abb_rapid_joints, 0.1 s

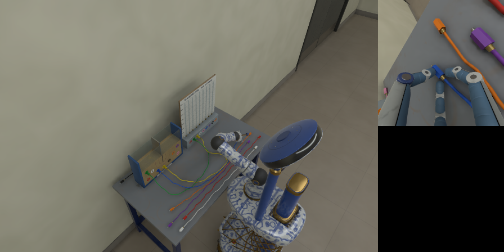R joints -10 68 -58 112 -57 -19 -59, 462 -400 17, 21 -63 -74, -24 70 -67, 23, tips 0 -21 147, 18 7 145, -17 7 145. Torso joints 569. Base. Camera -269 986 1768, 47 -50 -72, -75 -66 -3
MoveAbsJ [-9.7,67.7,-58.1,111.6,-57.0,-18.6,-58.9], vmax, fine, tool0;
g_MoveTo 23.4;
Set_thumb [0.0,-21.2,146.7];
Set_index [17.5,7.4,145.3];
Set_middle [-17.5,7.2,145.5];
Set_torso [569.4];
Set_base [0.0,0.0,0.0];

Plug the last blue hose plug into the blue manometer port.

MoveAbsJ [-9.8,68.6,-58.3,111.5,-56.1,-19.3,-59.3], vmax, fine, tool0;
g_MoveTo 26.5;
Set_thumb [0.0,-21.3,146.7];
Set_index [18.1,10.9,146.9];
Set_middle [-18.2,10.8,146.7];
